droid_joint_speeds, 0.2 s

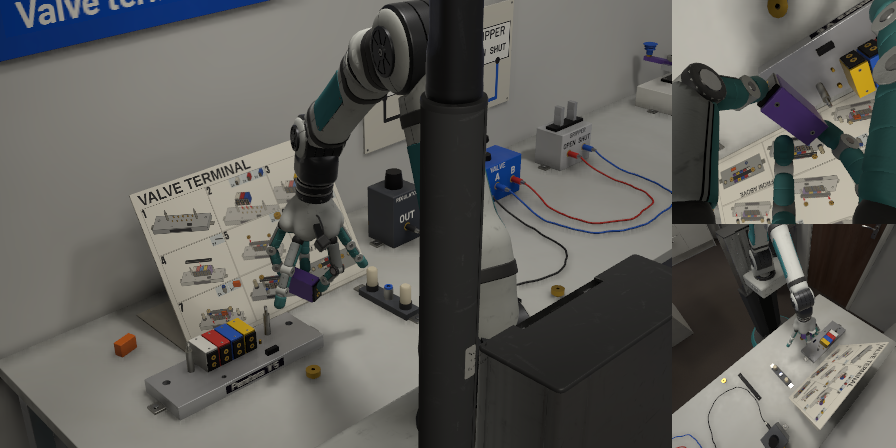R joints 18 18 112 7 47 -28, 543 -130 160, 10 6 -99, 99 9 10, 48, tips 0 -33 146, 90 -29 145, 20 30 147, -15 21 144, -99 -32 140. Torso joints 726. Base. Camera -527 703 935, 68 -57 -45, -66 -75 -3

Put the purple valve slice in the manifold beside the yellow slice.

[-0.20, 0.47, -0.64, 0.20, 0.41, 0.73, 0.79, 0.000, 0.000, 0.000, 0.000, 0.000, 0.000, 0.000, 0.000, 0.000, 0.000, 0.000, 0.000, 0.000, 0.000, 0.000, 0.000, 0.000, 0.000, 0.00]
